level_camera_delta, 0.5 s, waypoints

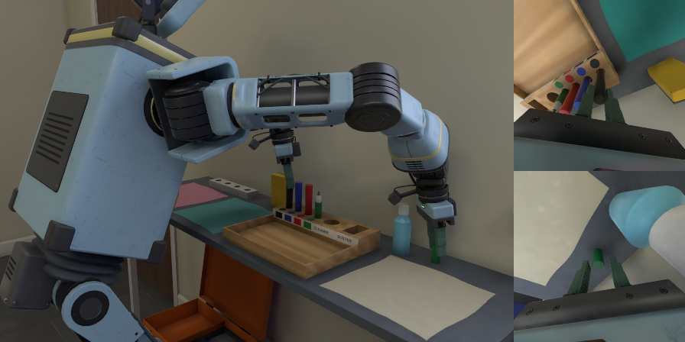R 425 414 972, 18 98 0, 2 0 100, 34. L 96 327 1239, 18 98 -1, 9 0 100, 19. Base. Camera 452, 0 23 97, 100 0 0

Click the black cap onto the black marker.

R500511500 L500503500500500500490
